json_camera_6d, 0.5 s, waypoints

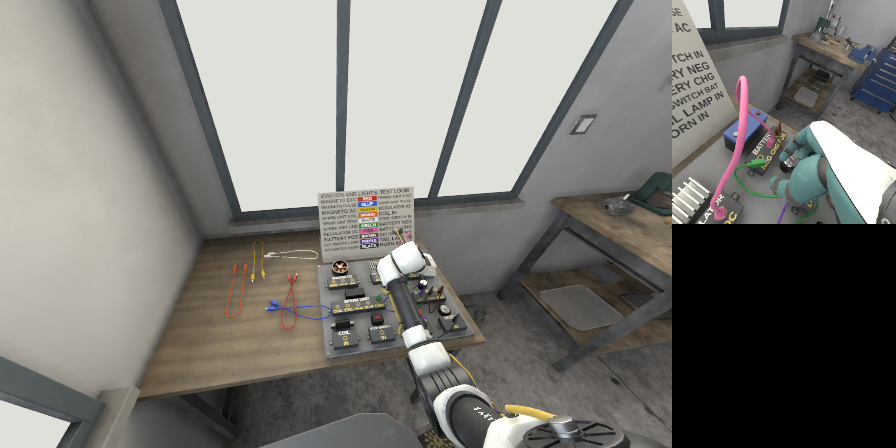R 279 167 811, -10 55 83, 96 -18 23, 13, tips 15 27 125, 16 67 125, 7 43 74, -10 40 66, -22 39 59. Base. Camera 740, 1 -78 -62
{"arm": {"position": [0.279, 0.167, 0.811], "rotation": [-0.272, -0.819, 0.504, 0.957, -0.177, 0.229], "gripper": 0.013, "thumb": [0.015, 0.027, 0.125], "index": [0.016, 0.067, 0.125], "middle": [0.007, 0.043, 0.074], "ring": [-0.010, 0.040, 0.066], "little": [-0.022, 0.039, 0.059]}, "base": [0.000, 0.000, 0.000]}

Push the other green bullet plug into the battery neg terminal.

{"arm": {"position": [0.282, 0.162, 0.844], "rotation": [-0.771, -0.370, 0.518, 0.636, -0.474, 0.609], "gripper": 0.013, "thumb": [0.015, 0.027, 0.125], "index": [0.016, 0.066, 0.125], "middle": [0.007, 0.043, 0.074], "ring": [-0.010, 0.040, 0.066], "little": [-0.021, 0.039, 0.059]}, "base": [0.000, 0.000, 0.000]}
